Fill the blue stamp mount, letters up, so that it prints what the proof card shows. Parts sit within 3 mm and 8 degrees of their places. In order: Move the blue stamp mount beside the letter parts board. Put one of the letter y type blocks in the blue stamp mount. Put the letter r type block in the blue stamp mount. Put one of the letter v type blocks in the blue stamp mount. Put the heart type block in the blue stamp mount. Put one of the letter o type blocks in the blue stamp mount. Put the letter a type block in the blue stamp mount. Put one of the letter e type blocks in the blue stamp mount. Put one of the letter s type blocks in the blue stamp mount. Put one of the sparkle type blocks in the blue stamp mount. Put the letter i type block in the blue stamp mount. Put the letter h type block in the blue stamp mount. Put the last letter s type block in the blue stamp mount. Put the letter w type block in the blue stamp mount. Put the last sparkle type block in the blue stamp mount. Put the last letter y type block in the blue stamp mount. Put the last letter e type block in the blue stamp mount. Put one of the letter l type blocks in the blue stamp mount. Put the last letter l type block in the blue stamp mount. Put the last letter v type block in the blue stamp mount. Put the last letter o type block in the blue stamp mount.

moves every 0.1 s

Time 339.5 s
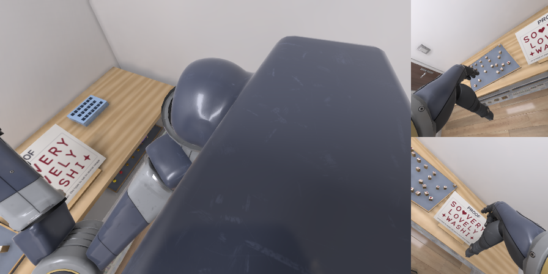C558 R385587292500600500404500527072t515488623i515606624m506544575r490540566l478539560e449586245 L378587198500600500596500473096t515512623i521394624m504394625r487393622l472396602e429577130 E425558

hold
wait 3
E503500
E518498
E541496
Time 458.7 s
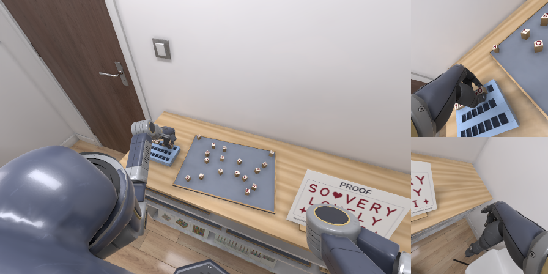C547 R634610235500600500598500519072t515488623i515606624m506544575r490540566l478539560e567600273 L456662387500600500464500407006t515468624i516440626m506456564r490459558l478459552e445629289 E532547

L500502499
L500501499
hold
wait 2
Lt500496499i500504499
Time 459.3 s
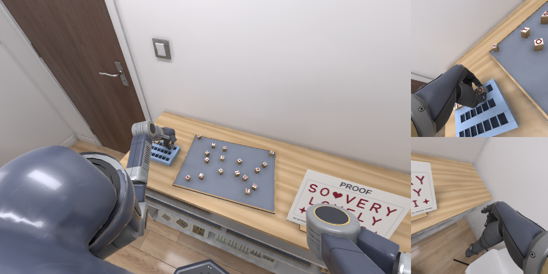C547 R634610235500600500598500519072t515488623i515606624m506544575r490540566l478539560e567600273 L456663387500600500464500407006t515468624i516440626m506456564r490459558l478459552e446630289 E532547

Lt500501500i500501500
Lt500502500i500499500
Lt500503500i500497500
Lt500503500i500496500
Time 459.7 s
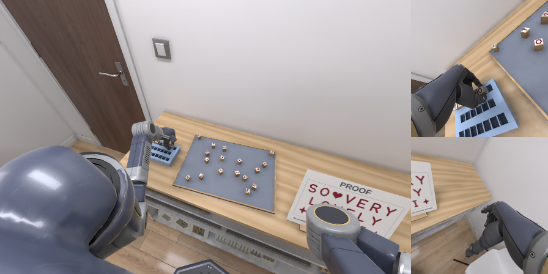C547 R634610235500600500598500519072t515488623i515606624m506544575r490540566l478539560e567600273 L456663387500600500464500407009t515471625i516438626m506456564r490459558l478459552e446630289 E532547

Lt500503500i499495500m500500502r500500502l500500502
Lt500501500m500502504l501502503
Lm500501507r500503504l500501502
Lr500502504l501502503
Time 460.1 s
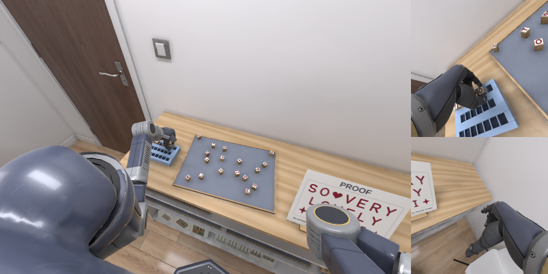C547 R634610235500600500598500519072t515488623i515606624m506544575r490540566l478539560e567600273 L456663387500600500464500407013t515473625i515433626m507457568r490460560l478460555e446630289 E532547

Lm500499504l501502503
L500493499m500500502r500500502
L500483498m500500502r500500502l500500502
L511479495500499500500m500500502
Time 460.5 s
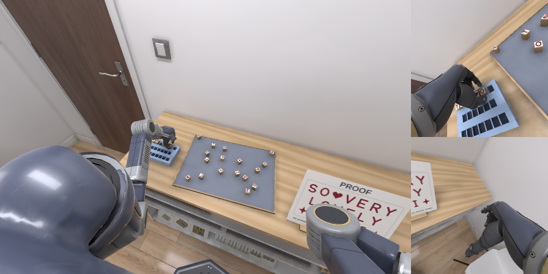C547 R634610235500600500598500519072t515488623i515606624m506544575r490540566l478539560e567600273 L456659387500600500464500407013t515473625i515433626m507457572r490461564l479462558e445629290 E532547

L530483489500496500500r500499501
L547490483500493500500r500499501l500500501
L556496480500491500500
L560500480500491500500
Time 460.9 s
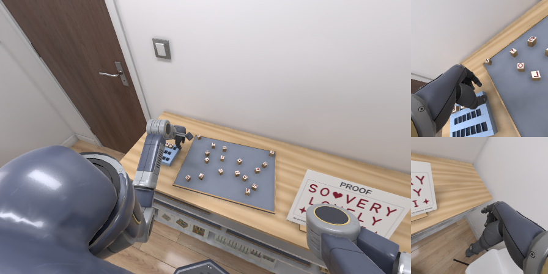C547 R634610235500600500598500519072t515488623i515606624m506544575r490540566l478539560e567600273 L474655381500600500473500404013t515473625i515433626m507457574r490460566l479461559e451631286 E532547

L560501480500491500500
L560501479500491500500e508500502
L560501479500491500500
L559501480500490500500
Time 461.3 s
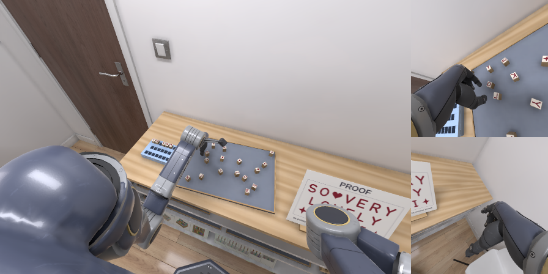C547 R634610235500600500598500519072t515488623i515606624m506544575r490540566l478539560e567600273 L501656373499600500486500401013t515473625i515433626m507457574r490460566l479461559e455632286 E532547

L560501480500490499500
L560501480500491499500
L559501480500491500500
L559501480500490500500
